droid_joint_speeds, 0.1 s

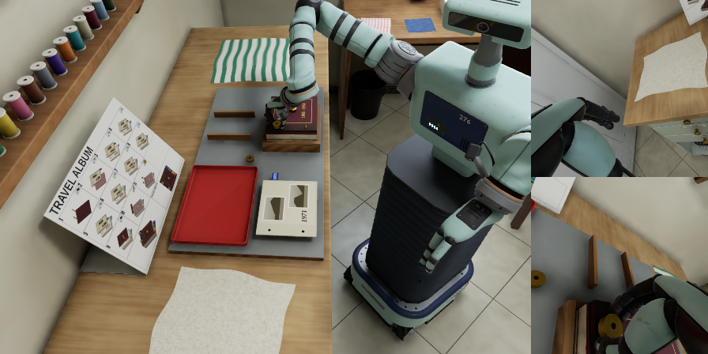R joints 116 92 -107 128 -145 123 -89, 414 -379 1015, 0 0 -100, 20 -98 0, 28, tips 14 18 104, 20 59 105, 5 60 105. L joints 104 83 -57 107 123 -108 85, 496 259 1206, 0 0 -100, -100 0 0, 81, tips 13 10 103, 18 -89 104, 3 -90 105. Torso joints 224. Base. Camera 903 391 1798, -32 -58 -75, -82 56 -8

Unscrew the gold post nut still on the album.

[-0.15, -0.46, 0.07, -0.78, 0.41, 0.88, 0.95, 0.56, -0.010, -0.003, 0.000, 0.000, 0.000, 0.000, 0.000, 0.000, 0.000, 0.01, 0.01, 0.00, 0.01, 0.01, -0.01, 0.02, 0.00, 0.000, 0.000, 0.000, 0.000, 0.000, 0.000, 0.000, 0.000, 0.000, 0.000, 0.000, 0.000, 0.00]
